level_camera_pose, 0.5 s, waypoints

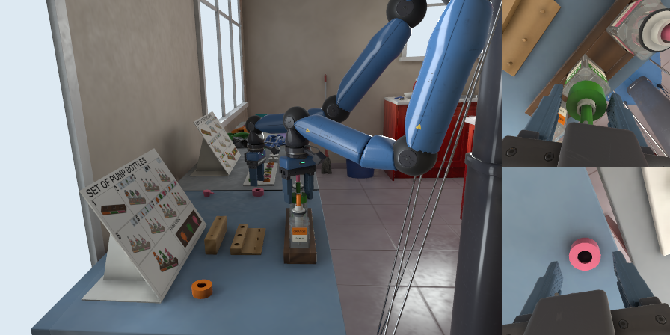R 4 440 1453, -1 100 0, 36 0 93, 66. L 120 370 1045, 1 100 1, 91 -1 41, 59. Base. Camera 499, -1 26 97, 100 5 0
R501610613499600500536500593066 L530593511501600501591499541059 B500500500

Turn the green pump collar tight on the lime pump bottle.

L530593511501600501505499600059
